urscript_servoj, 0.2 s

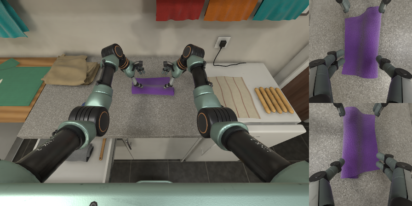R joints 45 -7 54 21 -85 3, 681 -63 243, 19 45 -87, 98 0 21, 76, tips 0 -47 146, 12 46 147, -12 46 147. L joints 46 -6 53 22 -85 2, 684 75 242, 19 -46 -87, -98 0 -21, 75, tips 0 47 146, 12 -46 147, -12 -46 147. Torso joints 840. Base. Head 0 56. Camera 126 0 829, 55 0 -83, 0 -100 0
servoj([0.7890, -0.1304, 0.9428, 0.3618, -1.4871, 0.0462]) # right
rq_move(101) # right
set_thumb([0.000, -0.047, 0.146]) # right
set_index([0.012, 0.046, 0.147]) # right
set_middle([-0.012, 0.046, 0.147]) # right
servoj([0.8020, -0.1025, 0.9206, 0.3915, -1.4853, 0.0267]) # left
rq_move(103) # left
set_thumb([0.000, 0.047, 0.146]) # left
set_index([0.012, -0.046, 0.147]) # left
set_middle([-0.012, -0.046, 0.147]) # left
set_torso([0.840])
set_base([0.000, 0.000, 0.0000])
set_head([-0.0003, 0.9798])

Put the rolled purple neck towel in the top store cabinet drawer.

servoj([0.7843, -0.1345, 0.9453, 0.3534, -1.5367, 0.0721]) # right
servoj([0.8089, -0.1096, 0.9058, 0.3790, -1.5270, 0.0533]) # left
rq_move(101) # left
